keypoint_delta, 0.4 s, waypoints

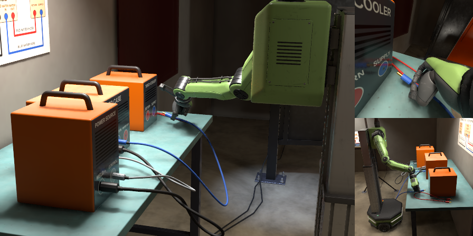R -5 562 2016, -29 93 22, 34 -12 93, 0, tips 18 35 106, 20 54 109, 7 45 63, -10 43 56. Base. Camera 588, 0 27 96, 100 -1 0

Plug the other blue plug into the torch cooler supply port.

R487503508499500499493498500t500505498i500494496m500500502r500499502 B501500500
